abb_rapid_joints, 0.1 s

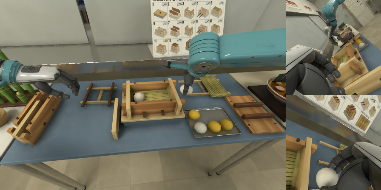R joints 122 42 -110 116 66 -89 106, 532 -222 171, 0 -1 -100, 84 -54 0, 36, tips 15 21 124, 24 72 125, 6 72 125. L joints 93 67 -80 98 138 -56 -62, 502 212 206, 8 -40 -91, -17 90 -40, 20, tips 15 -29 124, 23 -64 125, 7 -64 126. Torso joints 239. Base. Head -5 45. Camera 178 -8 496, 71 -7 -70, -9 -100 0
T_ROB_R: MoveAbsJ [122.0,42.4,-110.0,115.9,66.0,-88.5,106.4], vmax, fine, tool0;
T_ROB_R: g_MoveTo 35.6;
T_ROB_R: Set_thumb [15.3,21.3,124.4];
T_ROB_R: Set_index [23.7,71.9,125.1];
T_ROB_R: Set_middle [6.4,71.9,125.1];
T_ROB_L: MoveAbsJ [93.4,66.7,-79.6,98.4,138.4,-56.4,-62.3], vmax, fine, tool0;
T_ROB_L: g_MoveTo 19.9;
T_ROB_L: Set_thumb [15.2,-29.4,124.0];
T_ROB_L: Set_index [23.4,-64.3,125.0];
T_ROB_L: Set_middle [6.5,-64.2,125.7];
Set_torso [239.3];
Set_base [0.0,0.0,0.0];
Set_head [-5.4,44.6];

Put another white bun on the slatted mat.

T_ROB_R: MoveAbsJ [120.1,31.0,-108.0,108.6,67.9,-89.1,109.5], vmax, fine, tool0;
T_ROB_R: g_MoveTo 20.6;
T_ROB_R: Set_thumb [15.3,28.0,123.4];
T_ROB_R: Set_index [23.5,69.3,124.6];
T_ROB_R: Set_middle [6.8,67.4,124.1];
T_ROB_L: MoveAbsJ [93.4,66.8,-79.5,98.5,138.5,-56.5,-62.2], vmax, fine, tool0;
T_ROB_L: g_MoveTo 19.5;
T_ROB_L: Set_index [23.4,-64.2,125.0];
T_ROB_L: Set_middle [6.5,-64.3,125.7];
Set_base [0.0,0.1,0.0];
Set_head [-5.5,44.6];
